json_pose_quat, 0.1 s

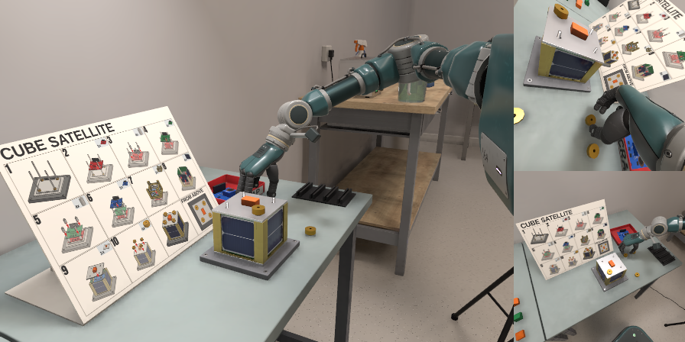R 512 -256 45, 0 0 -100, 71 71 0, 29, tips 15 25 124, 23 69 125, 6 69 125, -10 41 65, -22 39 59. Base. Camera 269 620 420, 26 -91 -31, -96 -27 -1
{"arm": {"position": [0.512, -0.256, 0.045], "rotation": [0.000, -0.383, -0.924, 0.001], "gripper": 0.029, "thumb": [0.015, 0.025, 0.124], "index": [0.023, 0.069, 0.125], "middle": [0.006, 0.069, 0.125], "ring": [-0.010, 0.041, 0.065], "little": [-0.022, 0.039, 0.059]}, "base": [0.000, 0.000, 0.000]}

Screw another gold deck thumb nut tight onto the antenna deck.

{"arm": {"position": [0.513, -0.256, 0.042], "rotation": [-0.002, -0.382, -0.924, 0.001], "little": [-0.021, 0.039, 0.059]}}
